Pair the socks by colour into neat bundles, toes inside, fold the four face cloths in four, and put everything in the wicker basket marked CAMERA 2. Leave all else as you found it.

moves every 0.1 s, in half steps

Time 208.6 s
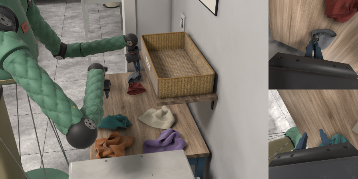C530 R448741641505593538599500485042e440687495 L500751734518598505405519476007e370723761

L478504494502506486500
L474506492504506482500
L474508494504508480500
L476510494504508482500
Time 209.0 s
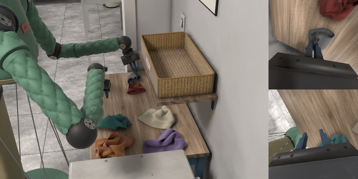C530 R448741641506593538599500485042e440687495 L495753732530595506407530481007e359723763

L478514496504506482500
L480516494504504482500
L482518496502504484500e460510492
L482520496502504484500e462510490
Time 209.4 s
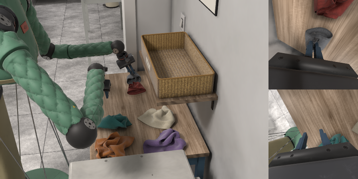C530 R448741641505593538599500485042e440687495 L491757732542591506410542486007e348724764

L486518496502502488500e472506492
L490510498502502490500
L496504498
hold
